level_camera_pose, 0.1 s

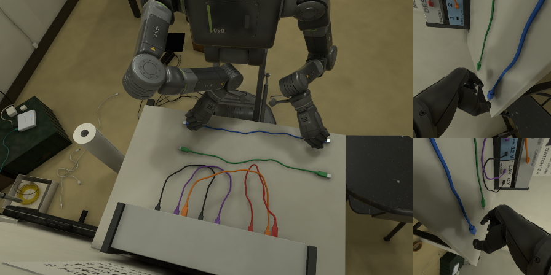R -134 839 478, -71 69 15, -20 0 -98, 26, tips 16 18 125, 15 74 125, 6 43 74, -10 40 66, -22 39 60. L 323 844 385, 70 70 -15, 21 0 98, 26, tips 15 -19 124, 15 -74 125, 6 -44 74, -10 -40 66, -21 -39 60. Camera 1653, -8 90 43, 100 9 0
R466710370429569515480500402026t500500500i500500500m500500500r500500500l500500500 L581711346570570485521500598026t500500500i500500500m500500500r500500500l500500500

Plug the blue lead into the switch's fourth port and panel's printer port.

R466714369429569514480500402012t500510500i500489500 L582714347570570487518501598011t500490500i500512500
